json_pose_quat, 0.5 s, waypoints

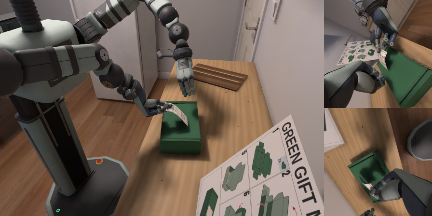R 530 17 1001, 85 50 -17, -16 -6 -98, 0, tips 13 31 105, 15 40 104, 5 38 55, -8 35 49. L 560 113 1007, 25 3 -97, -34 94 -6, 0, tips 12 -36 103, 19 -42 105, 4 -41 105, -10 -43 102. Base. Camera 741 -467 1399, -35 72 -60, 91 41 -4
{"right": {"position": [0.530, 0.017, 1.001], "rotation": [0.566, -0.658, 0.389, -0.308], "gripper": 0.000, "thumb": [0.013, 0.031, 0.105], "index": [0.015, 0.040, 0.104], "middle": [0.005, 0.038, 0.055], "ring": [-0.008, 0.035, 0.049]}, "left": {"position": [0.560, 0.113, 1.007], "rotation": [0.127, -0.173, 0.977, -0.006], "gripper": 0.000, "thumb": [0.012, -0.036, 0.103], "index": [0.019, -0.042, 0.105], "middle": [0.004, -0.041, 0.105], "ring": [-0.010, -0.043, 0.102]}, "base": [0.000, 0.000, 0.000]}

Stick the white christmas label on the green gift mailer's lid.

{"right": {"position": [0.547, 0.016, 0.976], "rotation": [0.535, -0.672, 0.441, -0.260], "thumb": [0.014, 0.039, 0.103], "index": [0.015, 0.035, 0.102]}, "left": {"position": [0.580, 0.088, 0.995], "rotation": [0.211, -0.168, 0.963, 0.010], "thumb": [0.012, -0.037, 0.103], "index": [0.019, -0.040, 0.105], "middle": [0.004, -0.040, 0.105]}}
